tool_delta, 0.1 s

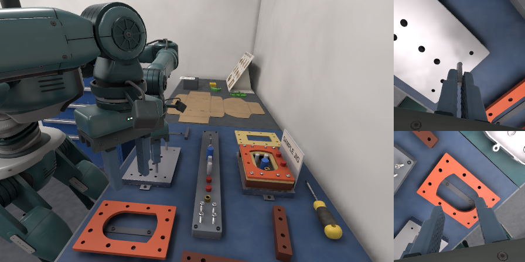R -100 214 273, 0 100 0, -66 0 -75, 40. L -101 318 484, 1 100 0, 43 0 -90, 7. Base. Camera 1202, 2 43 90, 100 -4 0

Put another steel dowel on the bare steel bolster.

R500500500 L495503503500500500493 B500500500
